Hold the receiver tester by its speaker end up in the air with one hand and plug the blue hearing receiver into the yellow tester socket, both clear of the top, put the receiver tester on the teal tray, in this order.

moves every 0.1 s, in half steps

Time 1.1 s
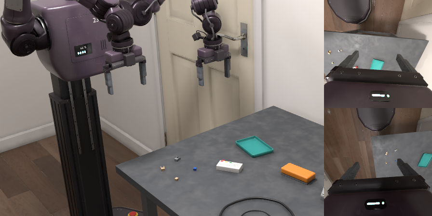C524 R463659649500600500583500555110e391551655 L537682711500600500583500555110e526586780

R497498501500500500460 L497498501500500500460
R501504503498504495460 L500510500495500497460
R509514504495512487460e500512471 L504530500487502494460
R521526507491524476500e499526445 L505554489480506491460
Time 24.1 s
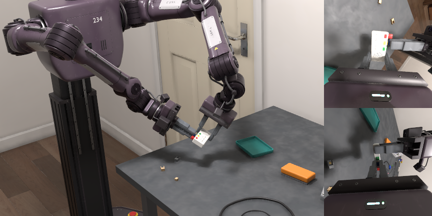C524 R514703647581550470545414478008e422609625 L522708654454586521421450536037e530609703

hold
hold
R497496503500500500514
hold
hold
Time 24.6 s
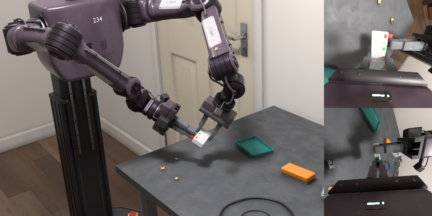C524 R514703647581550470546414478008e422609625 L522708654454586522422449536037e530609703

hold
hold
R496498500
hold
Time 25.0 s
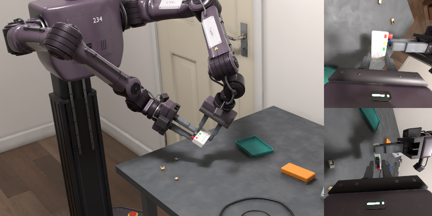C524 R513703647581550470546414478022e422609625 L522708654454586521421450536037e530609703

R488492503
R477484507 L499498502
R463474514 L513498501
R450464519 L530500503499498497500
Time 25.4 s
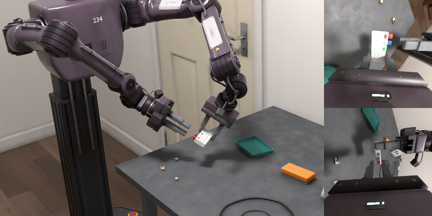C524 R507699649581550470546414478022e419606623 L525708654455586521421450536037e530609702

R442456521 L552504515501490489500
R442456521 L574508530502478481500
R451462519 L581510540504466471500
R462470515 L577514544503458464500
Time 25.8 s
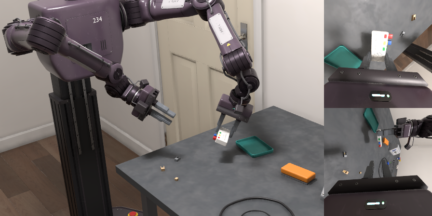C524 R496690653581550470546414478022e412602619 L541711660466593515408464517037e534609709

R473478510 L569516545502454463500
R484486506 L565516545499450464500e533518581
R490494502e492504494 L563520545494450464500
L559524543494452466500
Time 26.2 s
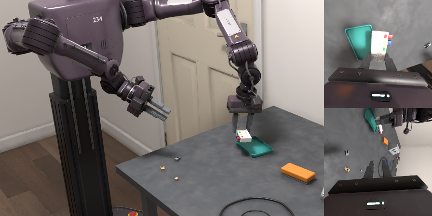C524 R493688654581550470546414478022e408602617 L557716670489599505402490481037e541612728

R497498501 L548526535493460472500e512526556
L537528530493470481500e506530540
Re504500502 L523528522496484489500
L508520510498494495500
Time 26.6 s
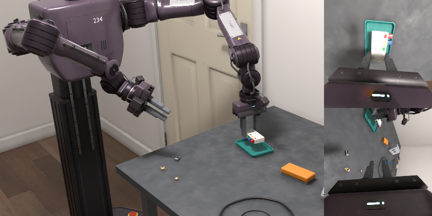C524 R493688655581550470545414478022e408603617 L564722676500600500407500463037e543616738

L500510504
hold
hold
L497502501
L496508498499500502500
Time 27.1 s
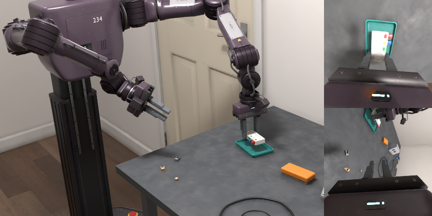C524 R493688654581550470546414478022e408602617 L564723676501600500407501462037e543617738

L496516498
L496522498
L498520499
L497516501
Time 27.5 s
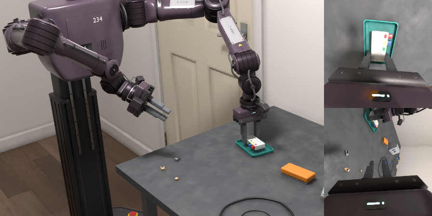C524 R493688654581550470546414478022e408602617 L564728675500600500407500462037e543619736

L497512501
L497506501500500500500
hold
L497498501
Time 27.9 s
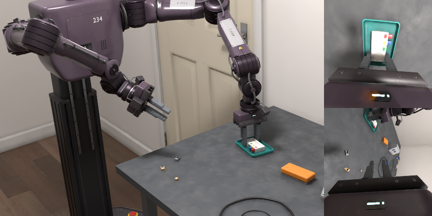C524 R493688654581550470546414478022e408602617 L564730675500600500407500462037e543620735

hold
hold
L497498501500500500510
hold
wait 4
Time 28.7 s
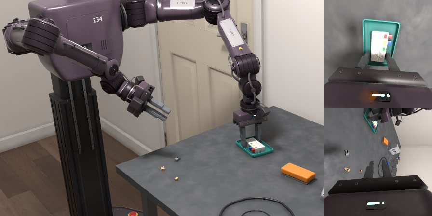C524 R493688654581550470546414478022e408602617 L564730675500600500407500462047e543620735

L497490501
L497478501
L497456501
L497430501
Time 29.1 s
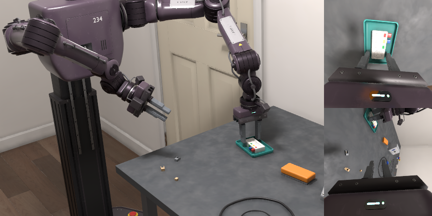C524 R493688654581550470546414478022e408602617 L564726676500600500407500462047e543618737

L497420501
L497426501
L497444501
L497464501
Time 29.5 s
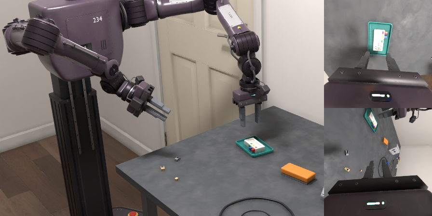C524 R493688654581550470545414478022e408602617 L564710676500600499407500462047e543612741

L496480500
hold
L497496501
hold
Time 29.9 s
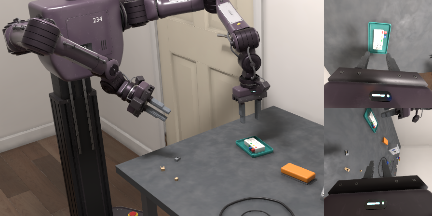C524 R493688654581550470546414478022e408602617 L564708675500600500407499462047e543612742

hold
hold
hold
hold
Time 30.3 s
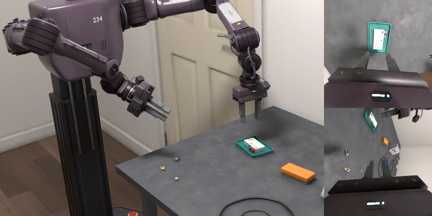C524 R493688654581550470546414478022e408602617 L564708675500600500407499462047e543612742

hold
hold
hold
hold
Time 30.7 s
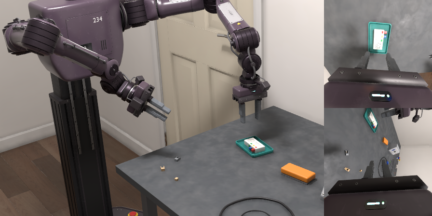C524 R493688654581550470546414478022e408602617 L564708675500600500407499462047e543612742

done
